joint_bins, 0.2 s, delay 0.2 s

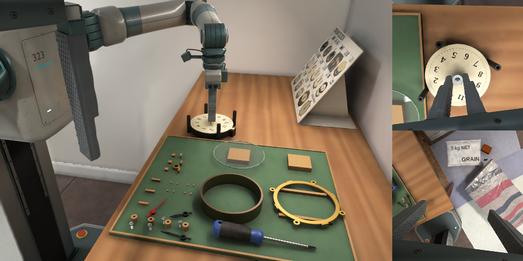R joints 151 71 -116 105 -63 116 -109, 427 -488 349, 0 0 -100, -58 -82 0, 128. L joints 97 54 -98 127 -89 85 -98, 479 256 54, 0 0 -100, -17 99 0, 21. Torso joints 618. Base. Camera 626 -665 508, -19 86 -48, 98 21 0

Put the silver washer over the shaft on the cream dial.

128 128 128 128 128 128 128 255 127 128 127 128 126 127 128 35 127 128 128 128
